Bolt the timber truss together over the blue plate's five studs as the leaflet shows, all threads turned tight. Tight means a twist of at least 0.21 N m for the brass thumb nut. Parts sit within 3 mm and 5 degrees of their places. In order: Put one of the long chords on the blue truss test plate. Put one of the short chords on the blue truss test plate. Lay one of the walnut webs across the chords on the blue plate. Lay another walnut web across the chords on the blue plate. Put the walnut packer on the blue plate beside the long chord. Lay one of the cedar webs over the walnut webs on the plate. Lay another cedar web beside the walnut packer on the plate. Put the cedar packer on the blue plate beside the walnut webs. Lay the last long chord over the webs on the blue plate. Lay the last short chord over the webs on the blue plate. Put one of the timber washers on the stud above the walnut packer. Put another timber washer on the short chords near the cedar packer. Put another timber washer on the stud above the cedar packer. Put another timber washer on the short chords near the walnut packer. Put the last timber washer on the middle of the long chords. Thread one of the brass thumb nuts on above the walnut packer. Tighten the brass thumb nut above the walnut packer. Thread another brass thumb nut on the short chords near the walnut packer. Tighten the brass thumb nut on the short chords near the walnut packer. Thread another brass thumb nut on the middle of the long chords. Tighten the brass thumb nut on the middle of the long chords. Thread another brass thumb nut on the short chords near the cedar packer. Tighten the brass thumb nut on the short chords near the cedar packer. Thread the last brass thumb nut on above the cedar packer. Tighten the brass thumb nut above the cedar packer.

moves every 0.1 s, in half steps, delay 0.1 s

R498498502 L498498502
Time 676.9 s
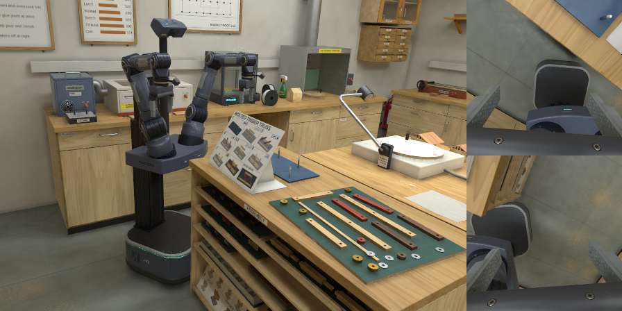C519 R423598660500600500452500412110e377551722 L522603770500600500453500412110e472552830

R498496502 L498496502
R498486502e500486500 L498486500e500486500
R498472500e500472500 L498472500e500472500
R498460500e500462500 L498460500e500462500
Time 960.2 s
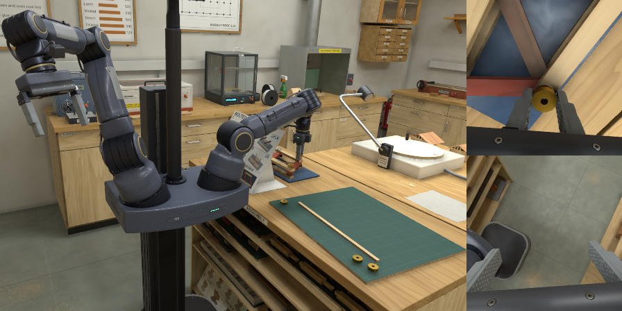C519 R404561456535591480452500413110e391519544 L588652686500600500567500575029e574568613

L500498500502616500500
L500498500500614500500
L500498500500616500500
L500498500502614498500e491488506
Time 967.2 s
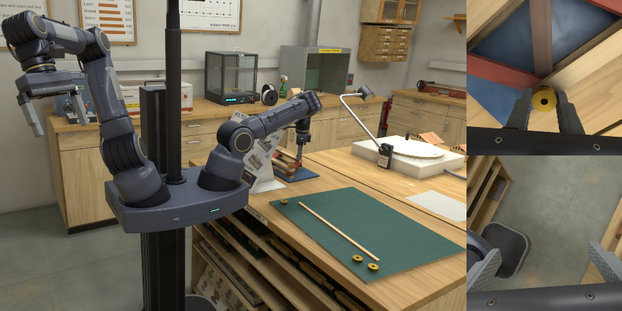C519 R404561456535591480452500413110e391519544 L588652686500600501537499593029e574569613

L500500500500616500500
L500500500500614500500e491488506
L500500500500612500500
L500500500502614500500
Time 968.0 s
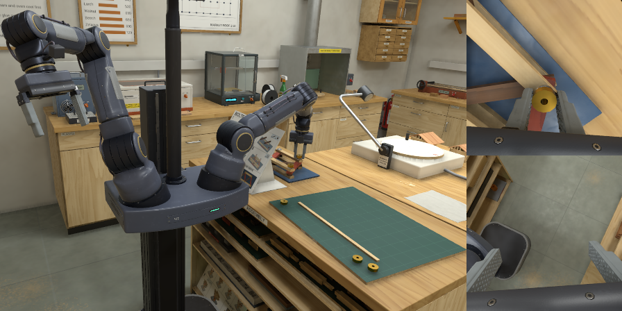C519 R404561456535591480452500413110e391519544 L588652686500600500587500451029e569563616

L500498500502612500500
L500498500500612500500
L500498500500610500500
L500498500502612500500
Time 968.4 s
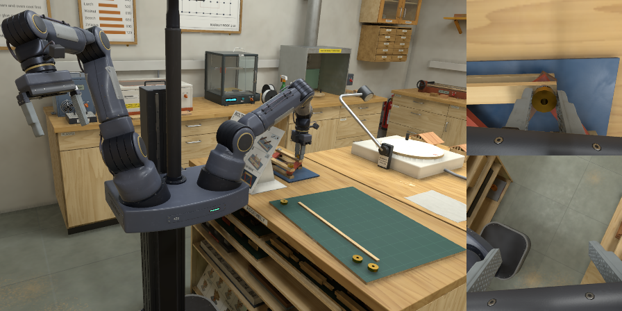C519 R404561456535591480452500413110e391519544 L588652686500600500522500402029e566560619

L502498500502614500500
L502498498502614500500e489492508
L502498498502614500500
L500498498502612500500
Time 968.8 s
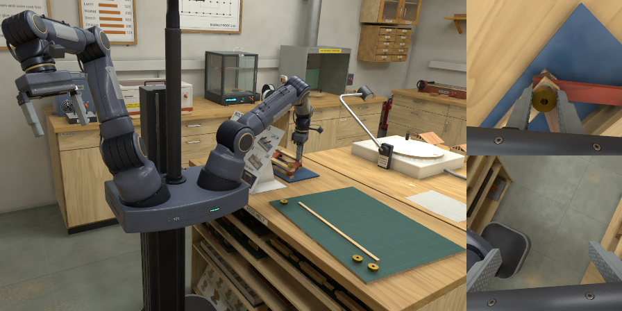C519 R404561456535591480452500413110e391519544 L588653686500600500441500419029e563558621

L500498498500612498500
L500498498500612498500
L500498498500612500500
L500498498502604500500
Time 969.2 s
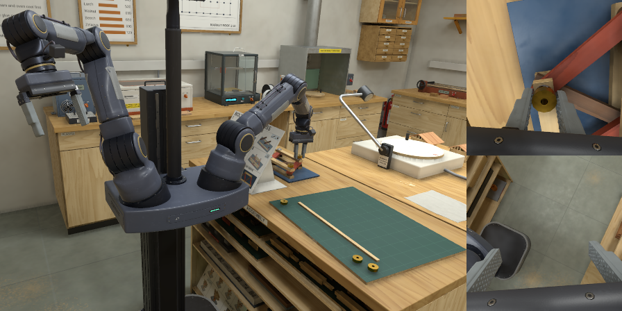C519 R404561456535591480452500413110e391519544 L588653686500600500401500490029e559556624

L500498498502566500500
L500498498500524498500
hold
hold
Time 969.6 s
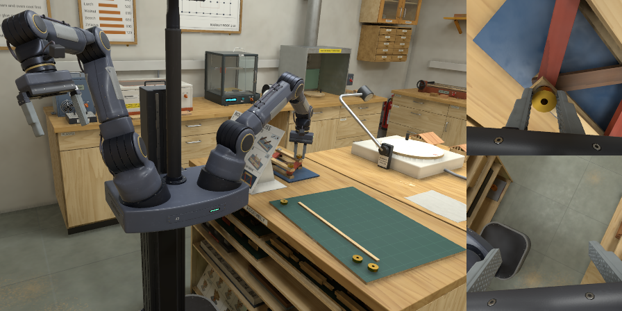C519 R404561456535591480452500413110e391519544 L588653686500600500405500530029e558555625

hold
hold
hold
L501500496
hold
hold
L499500496500500500510
L499500496500500500509
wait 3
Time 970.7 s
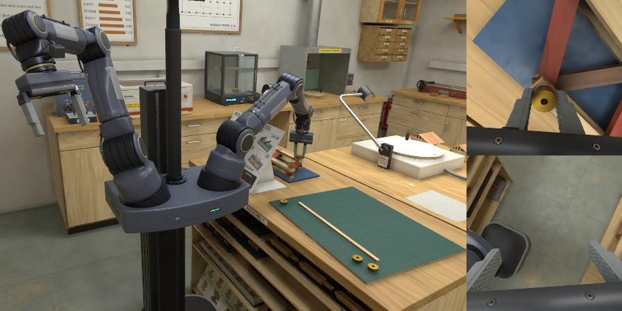C519 R404561456535591480452500413110e391519544 L588653686500600500405500530038e558555625

L500498498
L500498498500474500500
L500498500500428500500
L500498498500398498500e520508486
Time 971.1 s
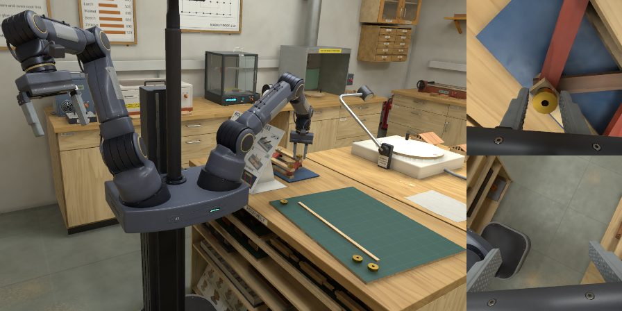C519 R404561456535591480452500413110e391519544 L588653686500600500400500506038e559555624

L498498498500390498500
L498498498500390500500
L500498498500386500500
L500498498498386500500
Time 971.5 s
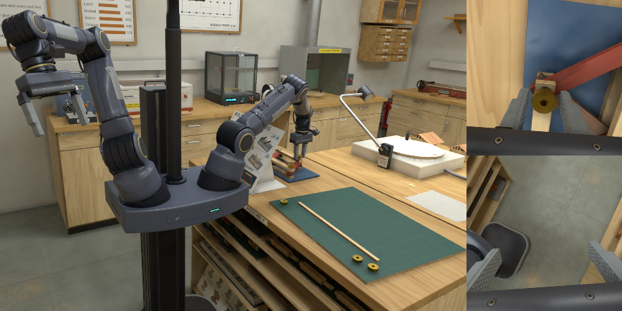C519 R404561456535591480452500413110e391519544 L588653686501600501429501429038e563557621

L498500498498388500500
L498498500500386500500
L500498498500390500500
L498498498500388500500e520516486
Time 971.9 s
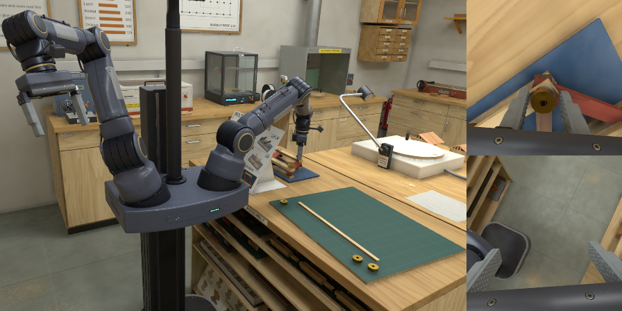C519 R404561456535591480452500413110e391519544 L588653686500600501505501400038e566559619

L500498498500388500500
L500498498500388500500
L498498500498386498500
L498500500498386498500
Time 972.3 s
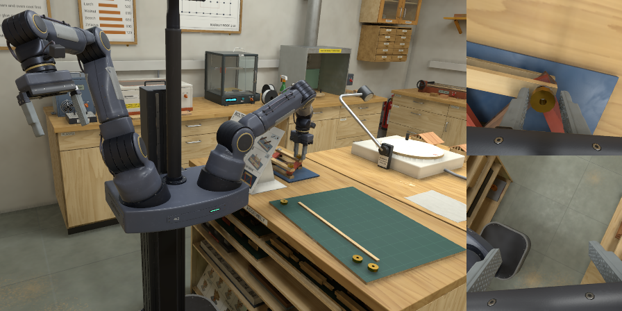C519 R404561456535591480452500413110e391519544 L588653686500600500578500437038e569562616

L498500498500386500500
L500498498500388500500
L500498498500386500500e516518489
L498498500500388500500
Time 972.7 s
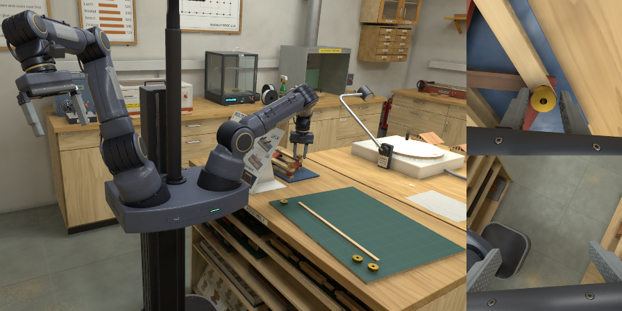C519 R404561456535591480452500413110e391519544 L588653686500600501599500517038e572566614

L500498498500386500500
L498498498500386500500
L500498498500388498500
L500498498500386498500e511518492
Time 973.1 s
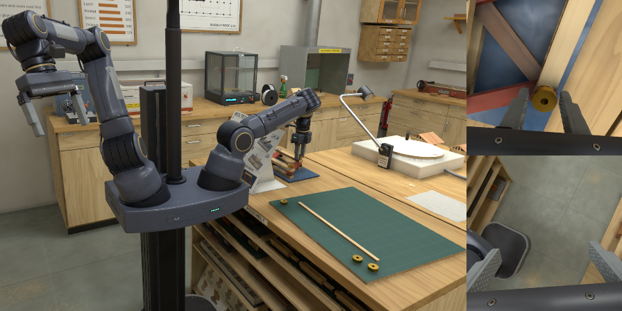C519 R404561456535591480452500413110e391519544 L588653686500600501552499586038e574568613

L498498498500390500500
L498500498500388500500
L498498500500388500500
L500498500500412498500
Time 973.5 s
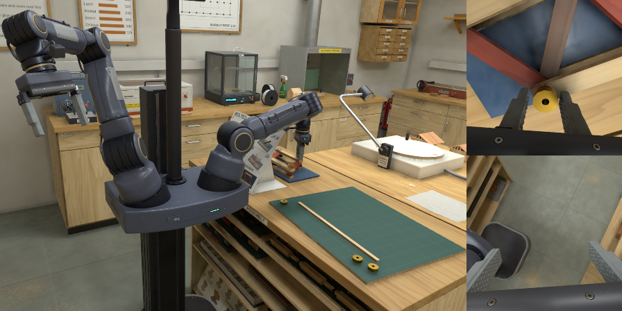C519 R404561456535591480452500413110e391519544 L588653686500600501471499596038e576572611

L500498498500458500500
L498498498500488500500
L498498498
hold
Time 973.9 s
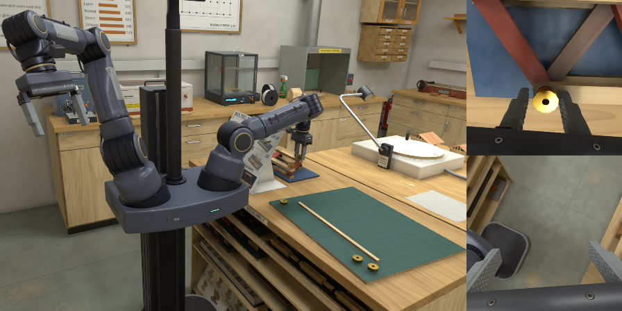C519 R404561456535591480452500413110e391519544 L588653686500600501453500588038e577572611

L500498498500502500485
hold
hold
hold
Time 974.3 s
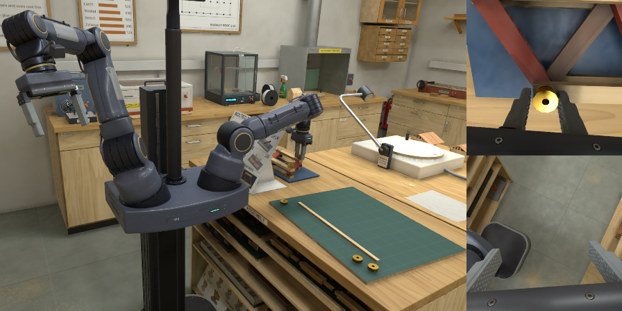C519 R404561456535591480452500412110e391519544 L588653686500600501454499589029e577572611

hold
hold
L499498496500526500492
L499498496500570500500e498496502
L499500496500602500500
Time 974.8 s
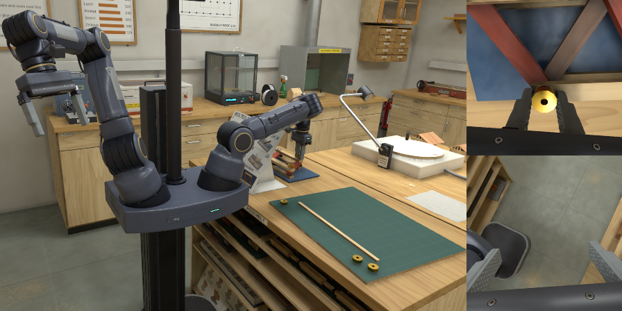C519 R404561456535591480452500413110e391519544 L588653686500600501476499597029e576572611

L499500496500612500500
L499500496500614500500
L499500496500614500500
L499500496500614500500e493488504
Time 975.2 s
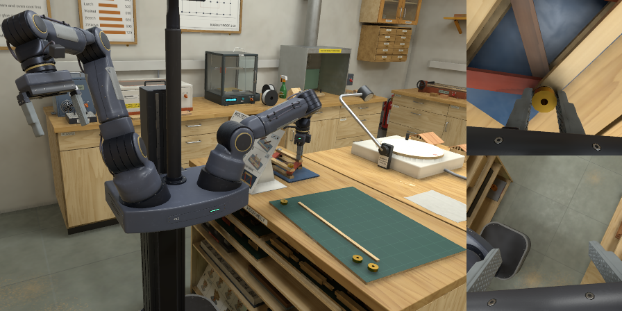C519 R404561456535591480452500413110e391519544 L588653686500600500556500583029e574568613

L500500498502612500500
L500498498502616500500
L500498498500612500500
L500498498500614500500
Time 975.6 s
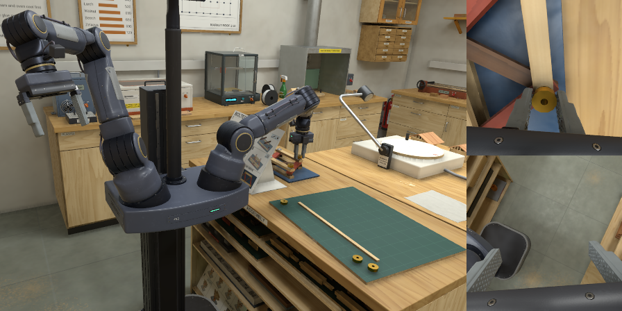C519 R404561456535591480452500413110e391519544 L588653686500600500599500513029e572565614

L502498498500614500500e491488506
L502498498500614500500
L502498498500612500500
L502498498500612500500
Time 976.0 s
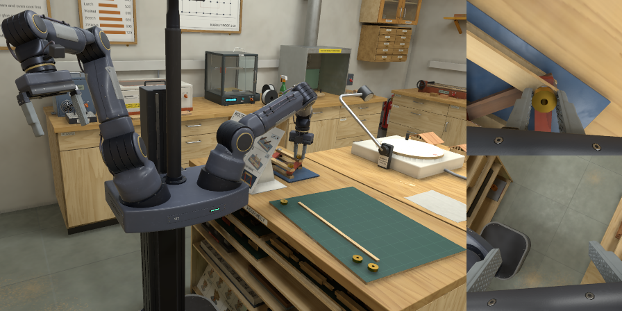C519 R404561456535591480452500413110e391519544 L588653686500600500575500434029e569563616

L502498498502612500500
L502498498502612500500
L502498498500612500500
L502498498500612500500e489492508
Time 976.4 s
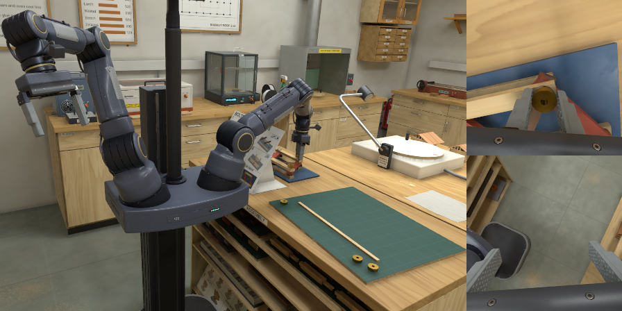C519 R404561456535591480452500413110e391519544 L588653686500600500501500400029e566559619

L502498498500612500500
L501498496500614500500
L501498496500612500500
L501498496500612498500
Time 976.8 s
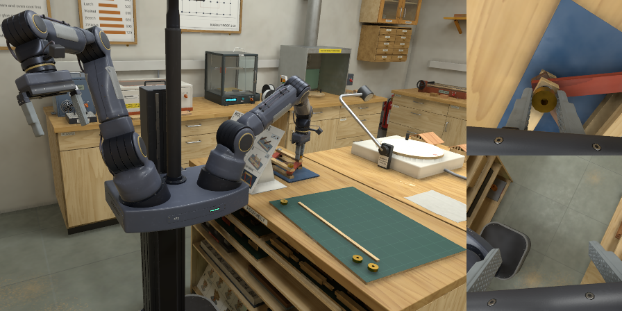C519 R404561456535591480452500413110e391519544 L588653686500600500426500433029e563557621

L501498496500612498500
L501498496500614500500
L501498496500612500500
L501498496500588500500
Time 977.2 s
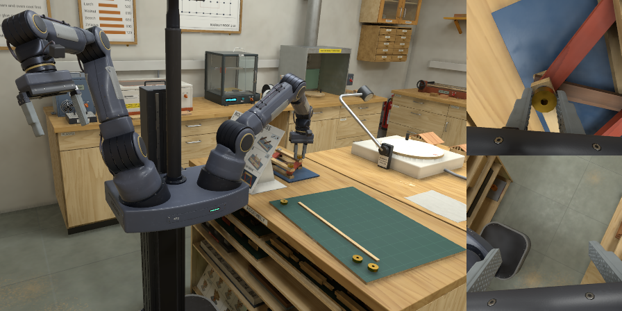C519 R404561456535591480452500413110e391519544 L588653686500600500401500511029e559555624

L501498496500544498500
hold
hold
L501498496500498498510
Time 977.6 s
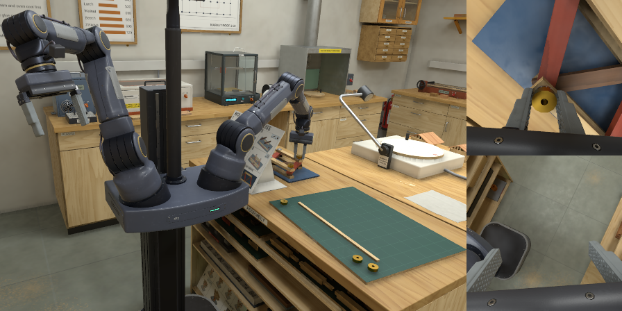C519 R404561456535591480452500413110e391519544 L588653686500600501405500530029e558555625

L501498496500498498509
hold
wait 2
L498498498500500500500
L498498500500492500500
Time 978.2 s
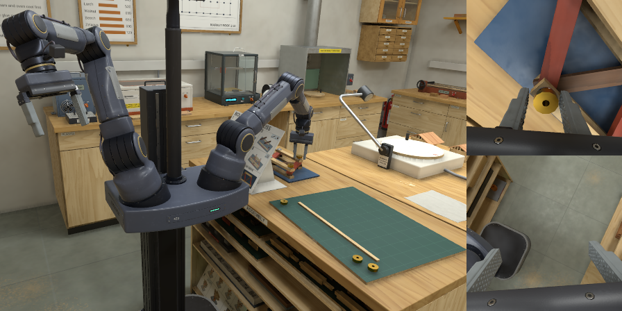C519 R404561456535591480452500413110e391519544 L588653686500600500405500530038e558555625

L498498500500452500500e513506491
L498498498500410500500
L500498498500390500500
L500500498500390500500
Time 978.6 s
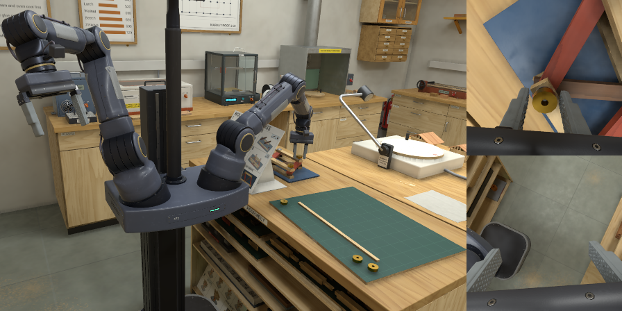C519 R404561456535591480452500413110e391519544 L588653686500600500401500485038e561556622

L500500498500390500500
L498498498500388500500
L498498498500388500500
L500498498500386498500
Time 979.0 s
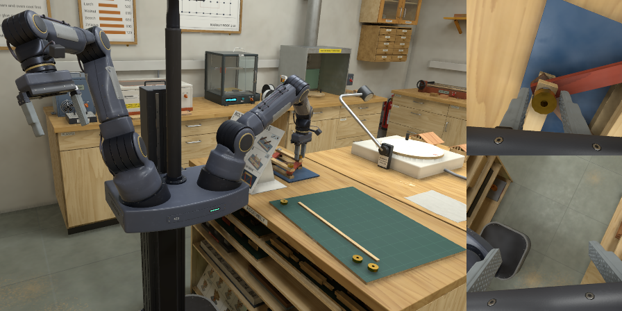C519 R404561456535591480452500413110e391519544 L588653686500600501445501416038e564558620

L500498498500388498500e518514486
L498498498498386500500
L500500498498388500500
L500498500500390500500
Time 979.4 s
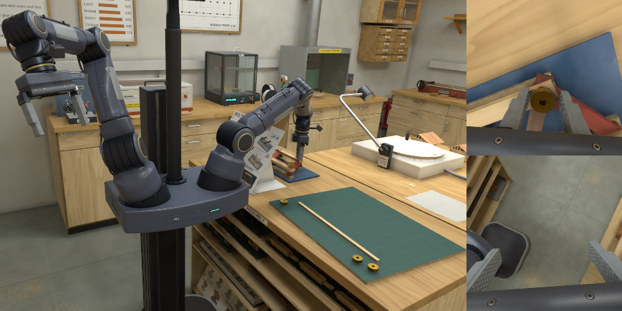C519 R404561456535591480452500413110e391519544 L588653686500600500527500404038e568561617

L500498498500388500500
L498498498500386500500
L498500498500386500500
L498498498500388498500e516518489
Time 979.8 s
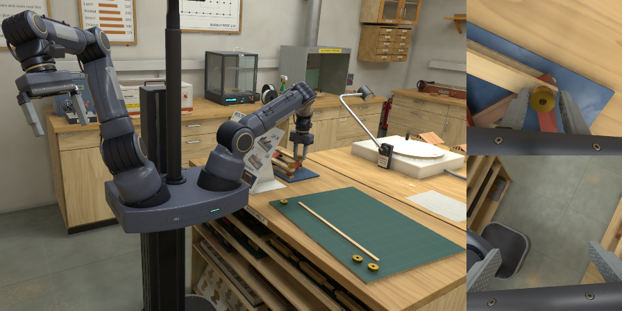C519 R404561456535591480452500413110e391519544 L588653686500600501590500456038e570564615

L500498498500388498500
L500498500500388500500
L500498498498388500500
L498498498500386498500
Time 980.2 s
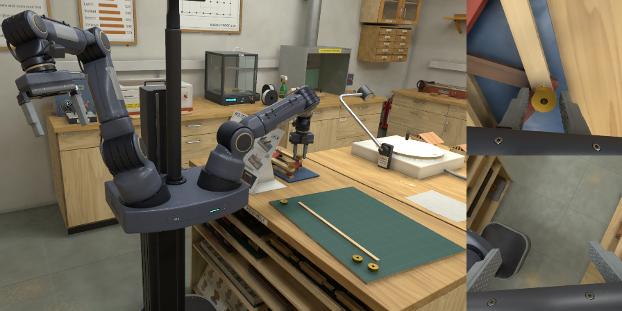C519 R404561456535591480452500413110e391519544 L588653686500600501593500537038e573567613

L498500498500386498500
L500498498500386500500
L500498500500386500500e513520491
L500498500500390500500
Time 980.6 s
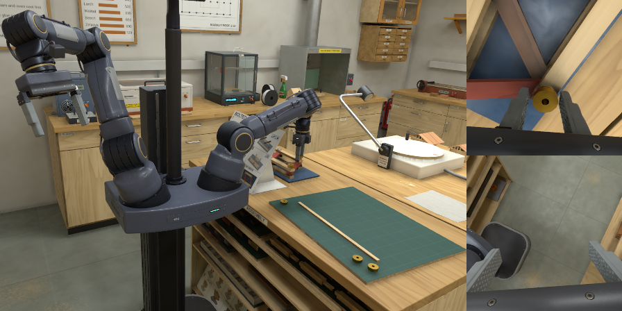C519 R404561456535591480452500413110e391519544 L588653686500600501533499595038e575570612

L498500498498390500500
L498498498500394498500
L498498498500434500500
L500498498500476500500
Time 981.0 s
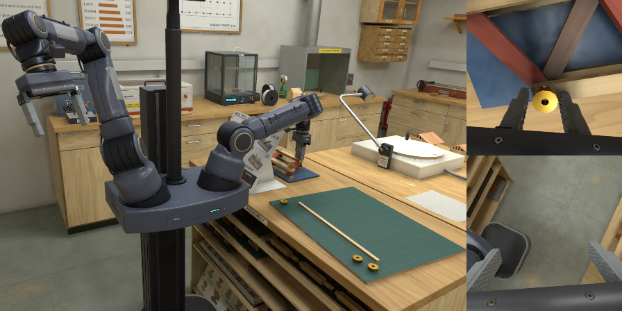C519 R404561456535591480452500413110e391519544 L588653686500600500457500590038e577573611

hold
hold
L498498498500500500485
hold
hold
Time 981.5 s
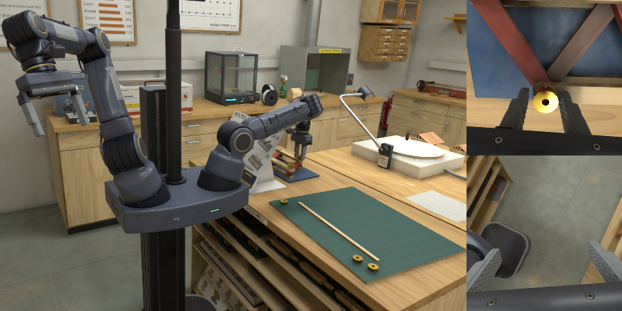C519 R404561456535591480452500413110e391519544 L588653686500600500454500589038e577573611

hold
hold
hold
L502498498500508500492
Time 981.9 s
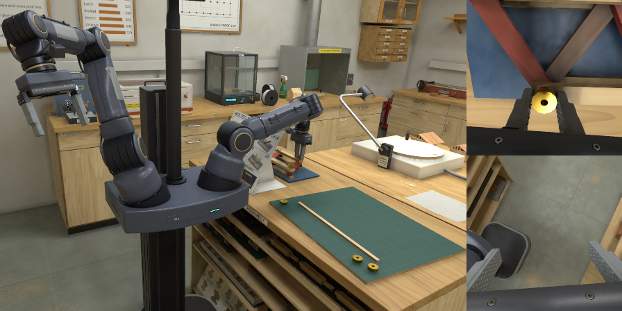C519 R404561456535591480452500413110e391519544 L588653686500600500453500589029e577573611

L502498498500548500500e500498498
L502498498502592500500
L502498498502614500500
L502498498500620500500
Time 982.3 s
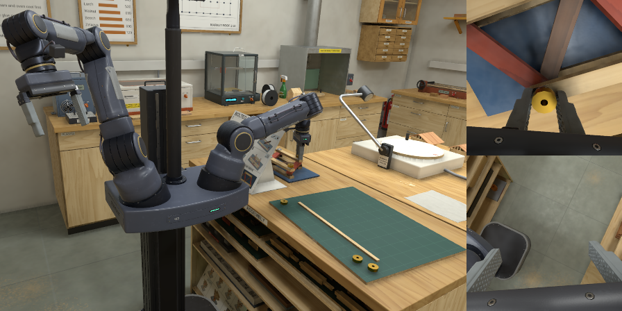C519 R404561456535591480452500413110e391519544 L588653686500600501508499600029e576571612

L501498496500620500500e493488505
L501498496500616500500
L501498496500618500500
L501498496500618500500
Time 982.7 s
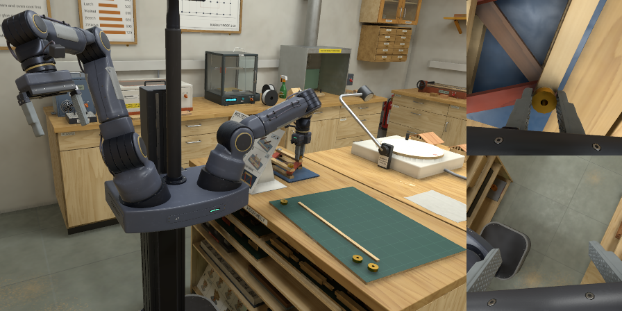C519 R404561456535591480452500413110e391519544 L588653686500600501582500558029e574568613

L501498496500618498500
L501498496500616498500
L501498496500620500500e491488506
L501498496500620500500
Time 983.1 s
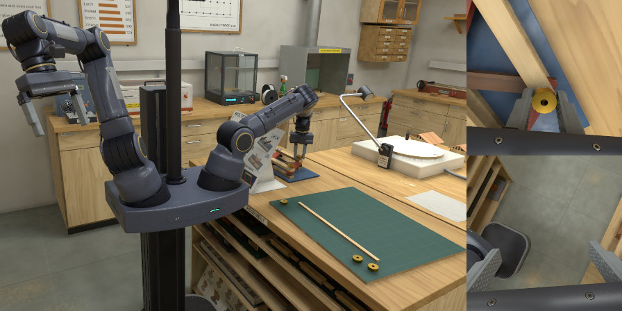C519 R404561456535591480452500413110e391519544 L588653686500600501597500474029e571564615

L501498496500620500500
L501498496500618500500
L501498496500618500500
L499498496500616500500
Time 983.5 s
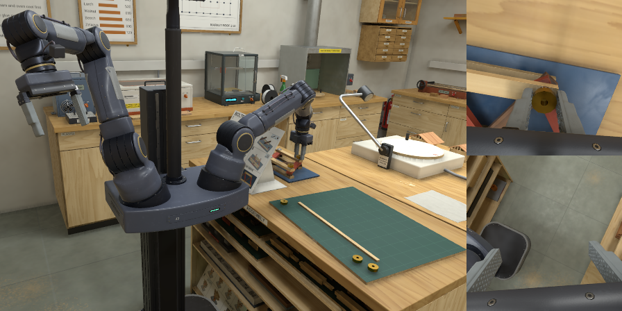C519 R404561456535591480452500413110e391519544 L588653686500600500542500409029e568561618

L501498496500620500500
L502498498502620500500e489490508
L502498498500618498500
L501498496500618500500
